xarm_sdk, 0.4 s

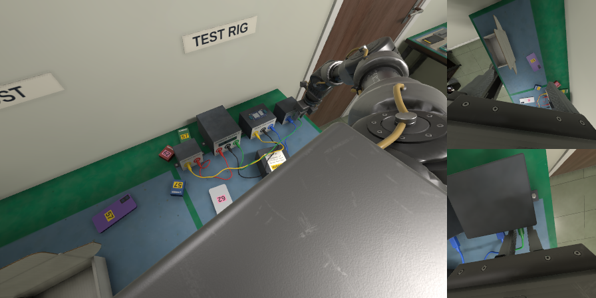R 402 -739 44, 17 -2 -99, -16 -99 0, 23. L 479 279 482, 0 0 -100, 76 -65 0, 110. Base. Camera 105 -43 771, 43 -34 -84, -62 -79 0
right.set_servo_cartesian([402.1, -739.4, 44.2, -179.8, -9.6, -9.5])
right.set_gripper_position(175)
left.set_servo_cartesian([479.0, 279.3, 482.0, 179.8, -0.1, 49.4])
left.set_gripper_position(850)
base.move(0.0, 0.0, 0.0)

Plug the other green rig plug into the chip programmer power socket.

right.set_servo_cartesian([389.8, -737.6, 81.3, -179.8, -9.5, -10.5])
right.set_gripper_position(214)
left.set_servo_cartesian([479.7, 279.1, 481.7, 179.9, 0.0, 49.4])
base.move(0.1, 0.0, 0.0)
